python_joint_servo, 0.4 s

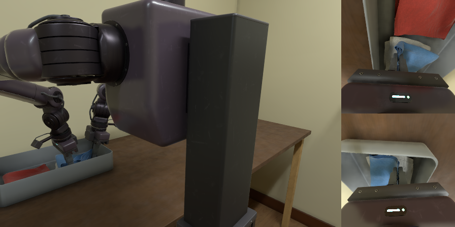R joints 85 19 -111 85 -53 -4 61, 512 -7 856, 11 22 -97, -99 -6 -13, 4. L joints 84 34 -108 94 -54 -7 60, 505 91 856, 13 -20 -97, 99 6 13, 4. Torso joints 774. Base. Camera -333 390 1271, 68 -69 -25, -71 -70 2
right.servo_j([1.486, 0.330, -1.931, 1.477, -0.930, -0.061, 1.067])
right.gripper.move(0.004)
left.servo_j([1.460, 0.590, -1.891, 1.632, -0.949, -0.130, 1.050])
left.gripper.move(0.004)
torso.move(0.774)
base.move(0.000, 0.000, 0.000)

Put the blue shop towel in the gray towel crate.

right.servo_j([1.480, 0.324, -1.932, 1.469, -0.933, -0.058, 1.067])
right.gripper.move(0.002)
left.servo_j([1.453, 0.589, -1.891, 1.629, -0.947, -0.127, 1.049])
left.gripper.move(0.000)
